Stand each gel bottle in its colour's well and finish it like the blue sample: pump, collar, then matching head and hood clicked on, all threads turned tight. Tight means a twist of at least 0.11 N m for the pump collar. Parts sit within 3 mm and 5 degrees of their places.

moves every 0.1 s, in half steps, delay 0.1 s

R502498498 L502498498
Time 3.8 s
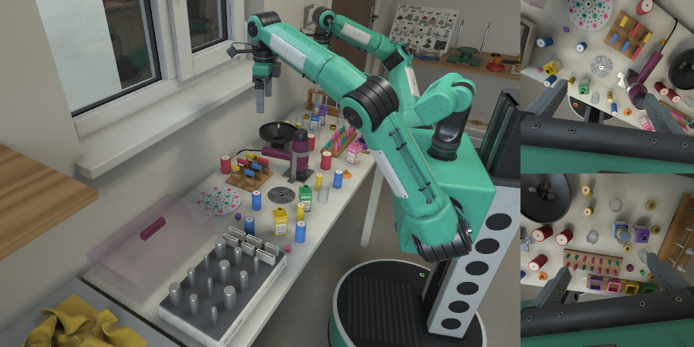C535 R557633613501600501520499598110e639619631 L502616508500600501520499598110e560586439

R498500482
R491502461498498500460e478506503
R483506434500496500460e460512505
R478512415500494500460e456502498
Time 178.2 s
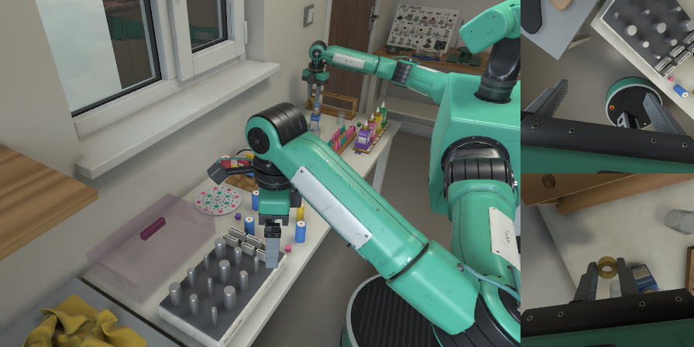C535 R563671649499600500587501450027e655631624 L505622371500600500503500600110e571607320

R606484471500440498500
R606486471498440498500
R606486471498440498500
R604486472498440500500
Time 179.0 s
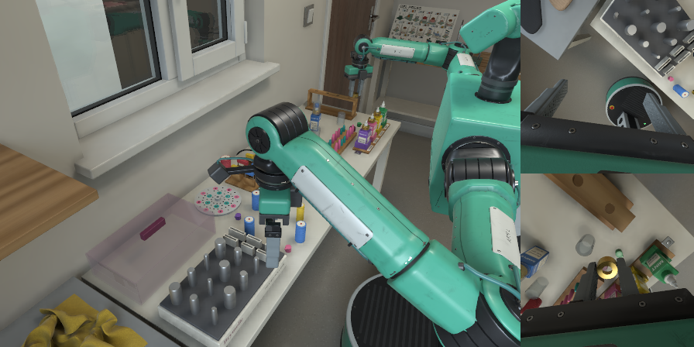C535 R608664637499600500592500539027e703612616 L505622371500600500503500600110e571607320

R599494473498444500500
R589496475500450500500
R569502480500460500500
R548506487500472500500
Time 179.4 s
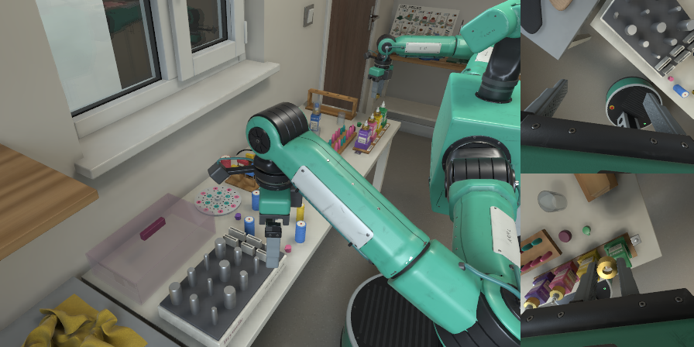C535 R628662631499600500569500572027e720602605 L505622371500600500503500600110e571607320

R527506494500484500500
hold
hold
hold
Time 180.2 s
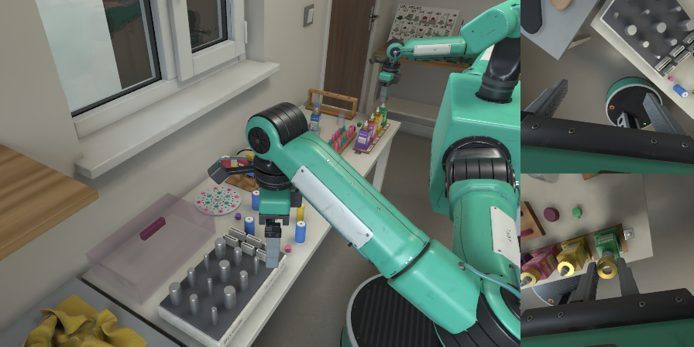C535 R633668630500600500562500579027e722601603 L505622371500600500503500600110e571607320

R502524500
R500514500
hold
hold
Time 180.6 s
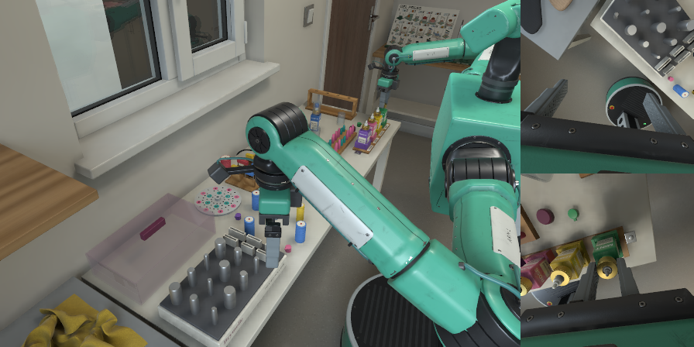C535 R633672630500600500562500579027e721601604 L505622371500600500503500600110e571607320

R502506498
hold
R502506498498508500500
R502506500498544500500
R502506500498584498500
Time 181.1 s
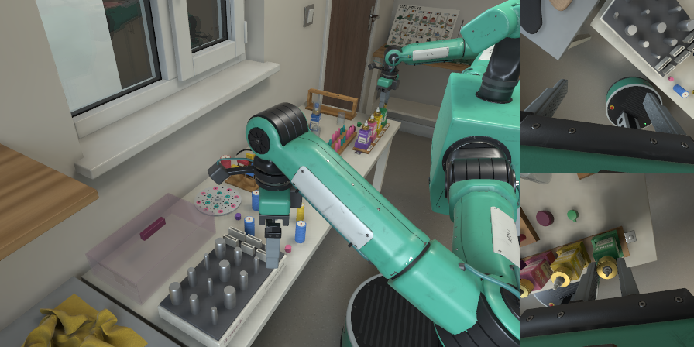C535 R633672630500600500572500570027e721600604 L505622371500600500503500600110e571607320

R502506500498602498500e500500500
R502506498498606500500
R502506498498608500500
R502506498498606498500e498500502
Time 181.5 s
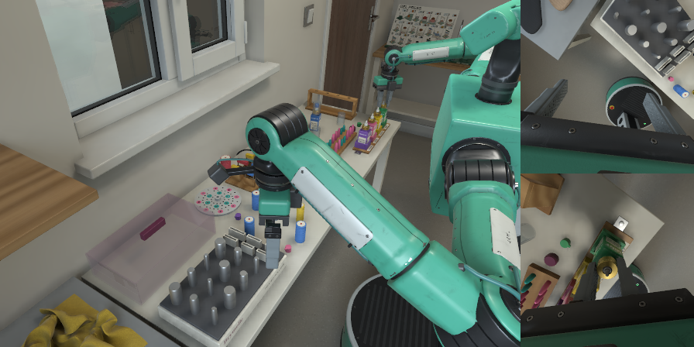C535 R633673630500600501600500499027e721600604 L505622371500600500503500600110e571607320

R502506498496606499500
R502506500496608501500
R502506500498608498500e497498503
R502506500498606498500
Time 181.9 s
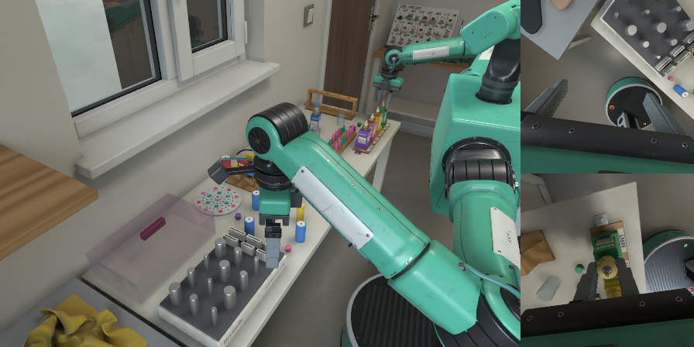C535 R633673630500600500570500428027e721599604 L505622371500600500503500600110e571607320

R502506500498606498500
R503506497498606498500e500498500
R502506498498608498500
R502506500498608498500
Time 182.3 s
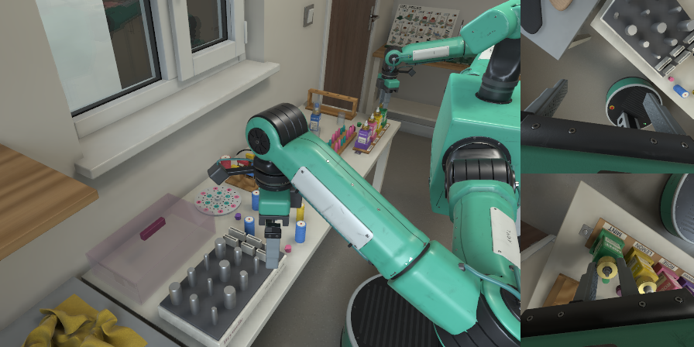C535 R633673630499600501498501400027e721598603 L505622371500600500503500600110e571607320

R502506500496606499500e497500503
R502506498496606499500
R502506498498606498500
R502506498498606498500e497500503
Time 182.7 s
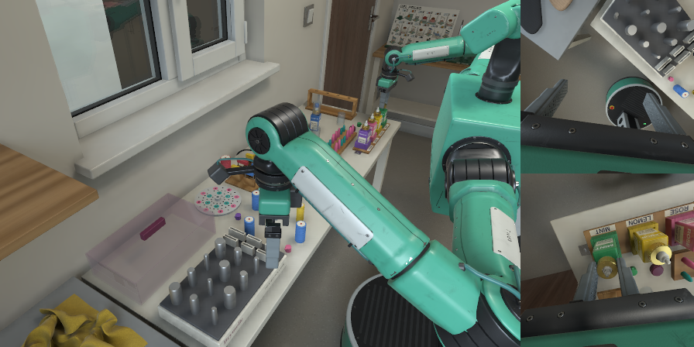C535 R633673630500600500427500431027e720597604 L505622371500600500503500600110e571607320

R502504500498608500500
R502504500496608501500
R502504500496606501500
R502506498498606498500e497502503
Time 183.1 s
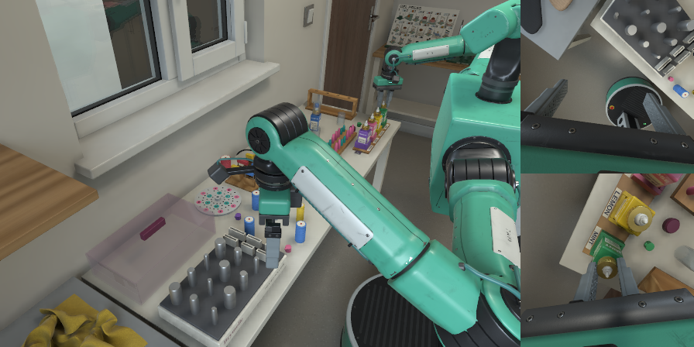C535 R633673630500600500400500504027e720596603 L505622371500600500503500600110e571607320

R502506498498606498500
R502504500498606498500
R502504500498606498500
R502504500498608498500e500498500
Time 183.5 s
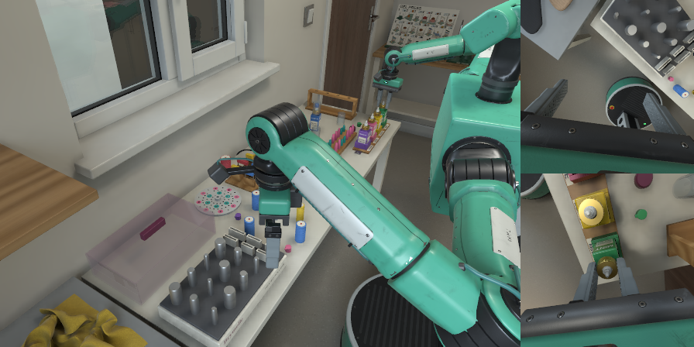C535 R632673630500600500433500574027e720595603 L505622371500600500503500600110e571607320

R502504500498606498500
R502504500498598498500
R502504500498562500500
R502504500498524500500
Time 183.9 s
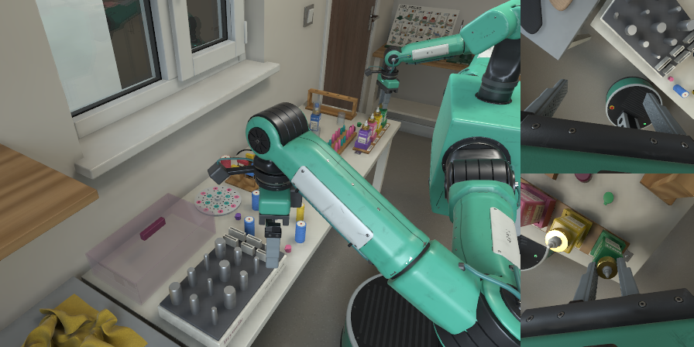C535 R632673630500600501492499600027e719594603 L505622371500600500503500600110e571607320

hold
hold
R502504500498500500510
R502504498498500500508
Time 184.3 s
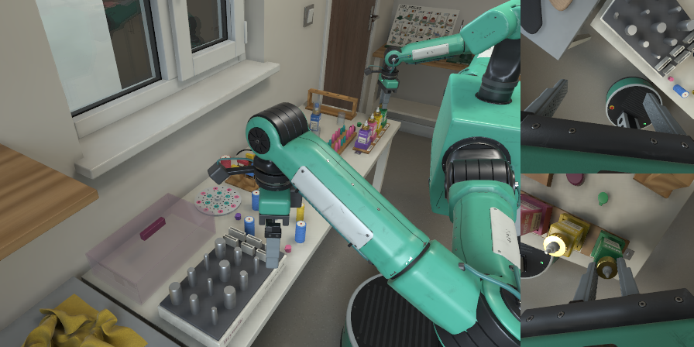C535 R632674630500600500494500600038e719594603 L505622371500600500503500600110e571607320

R502502500
hold
R502498500500492500500
R502498500500456500500e504508501
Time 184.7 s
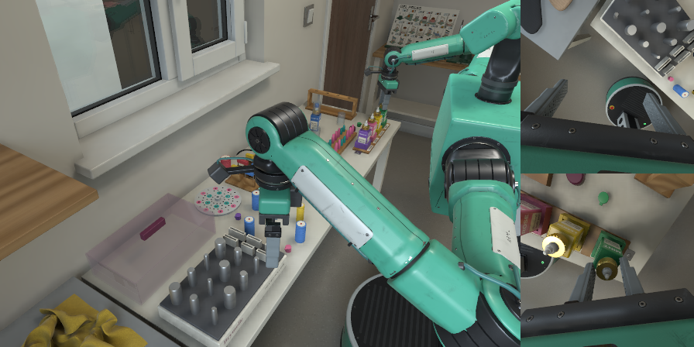C535 R633674630500600500491500600035e719594603 L505622371500600500503500600110e571607320

R502498500500416500500
R502498500502396502500
R502500498502392502500
R502498498500392502500e502510502
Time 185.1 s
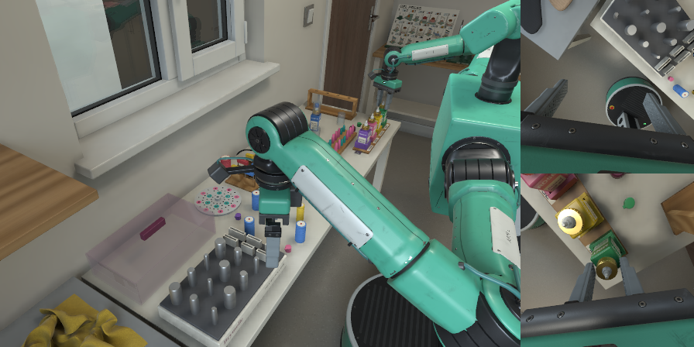C535 R633674630500600500429500570035e719595603 L505622371500600500503500600110e571607320

R502498500500392502500
R502500500502392502500
R502500500502392502500
R502498500502392502500e500510502
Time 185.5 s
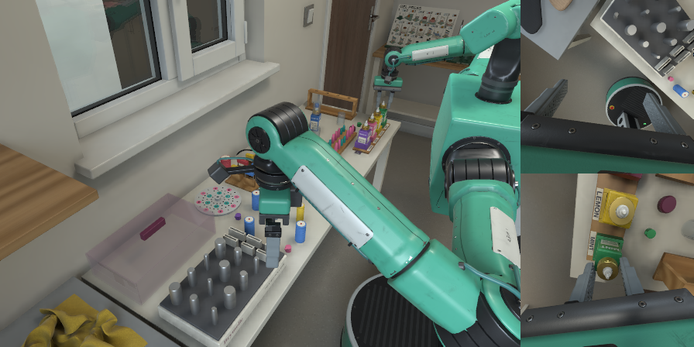C535 R633674630500600500400500496035e720596604 L505622371500600500503500600110e571607320

R502498500500392502500
R502500500500394502500
R500500500502392502500
R500498498502392502500
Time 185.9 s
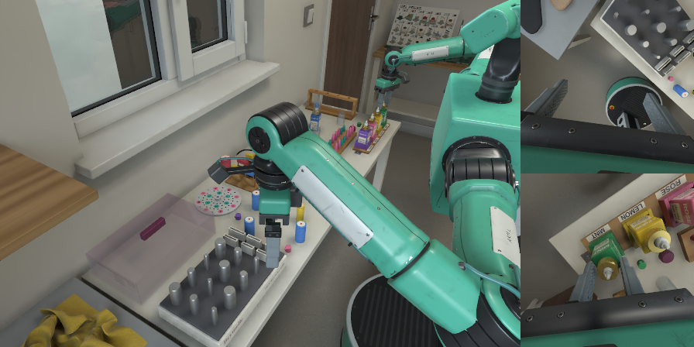C535 R633674630500600500434500425035e720597604 L505622371500600500503500600110e571607320

R502498498500392502500e498512502
R502498500500392502500
R502498500502394502500
R502500500502394502500
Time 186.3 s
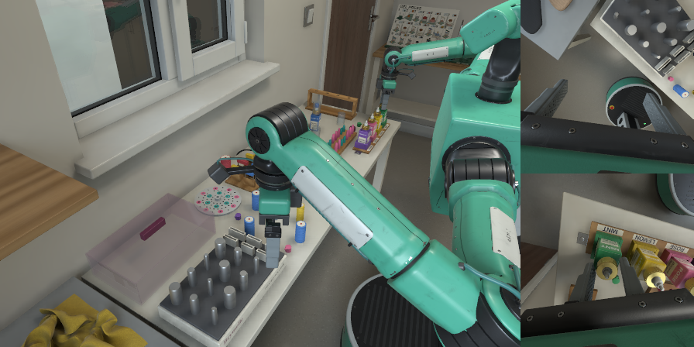C535 R633674630500600500509500400035e720599604 L505622371500600500503500600110e571607320

R502500500500392502500
R502498500500392502500e498512502
R502498500502392502500
R502498500502394502500
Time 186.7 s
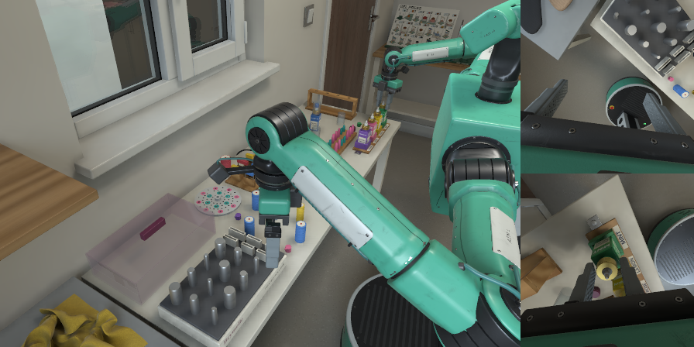C535 R633674630499600500578500438035e721600604 L505622371500600500503500600110e571607320

R502500500502392500500
R502500500500392500500
R502498500500392502500e498510502
R502498500500394502500
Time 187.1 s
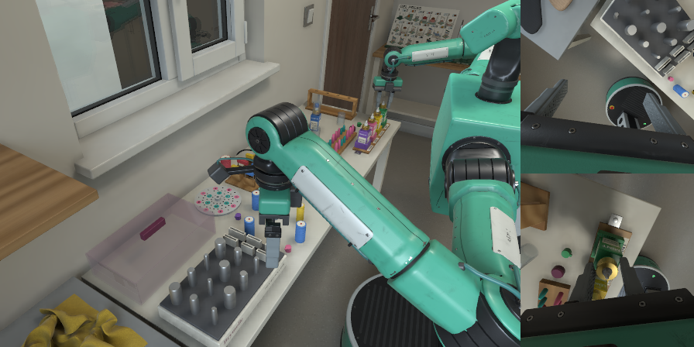C535 R633674630500600499599500514035e721600604 L505622371500600500503500600110e571607320

R502498498502392502500
R502500498502392502500
R502498500502400502500
R502498500500438500500
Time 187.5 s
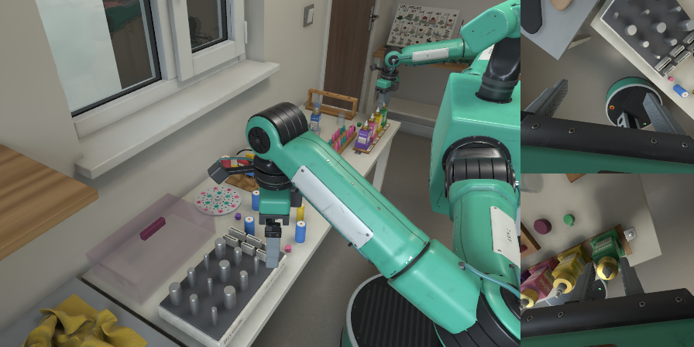C535 R633674630500600500559500580035e721600604 L505622371500600500503500600110e571607320

R502498500500478500500
hold
hold
R502500500500500500464
hold
